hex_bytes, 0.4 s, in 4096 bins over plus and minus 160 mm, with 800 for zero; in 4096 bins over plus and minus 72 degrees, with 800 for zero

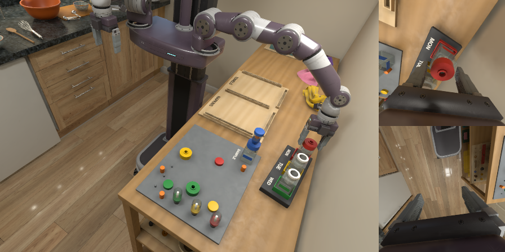R -292 444 899, 0 100 0, 85 0 -52, 94. L 568 649 616, -5 99 -15, 95 1 -30, 68. Base. Camera 1641, 7 69 72, 99 -10 0

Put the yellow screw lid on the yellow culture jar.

8008008008008008000007E07FB747800800800461800800800
